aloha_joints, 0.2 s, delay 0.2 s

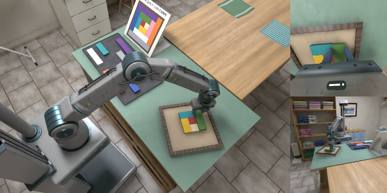R joints 20 57 -26 69 26 59 78, 596 -357 53, 1 0 -100, 80 -60 1, 39. Torso joints 556. Base. Camera 64 -461 973, 38 35 -86, 69 -73 1
[0.353, 0.991, -0.446, 1.209, 0.446, 1.030, 1.365, 0.35, 0.556, 0.000, 0.000, 0.000]

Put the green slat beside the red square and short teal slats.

[0.353, 0.998, -0.445, 1.208, 0.448, 1.025, 1.364, 0.49, 0.556, 0.000, 0.000, 0.000]
